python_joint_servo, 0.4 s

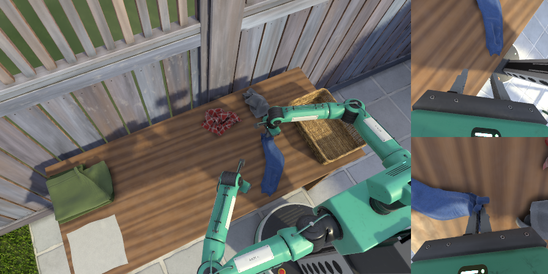R joints 77 9 -88 79 79 -87 -21, 608 48 877, -1 1 -100, 100 0 -1, 5. L joints 67 89 -71 130 106 -71 -22, 390 335 983, 0 -42 -91, -86 -46 21, 50. Torso joints 637. Base. Camera 119 675 2326, 39 -19 -90, -43 -90 1
right.servo_j([1.350, 0.161, -1.542, 1.370, 1.370, -1.515, -0.363])
right.gripper.move(0.005)
left.servo_j([1.161, 1.553, -1.232, 2.277, 1.857, -1.246, -0.383])
left.gripper.move(0.050)
torso.move(0.637)
base.move(0.000, 0.000, 0.000)

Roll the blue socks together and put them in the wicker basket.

right.servo_j([1.420, 0.216, -1.496, 1.493, 1.433, -1.573, -0.312])
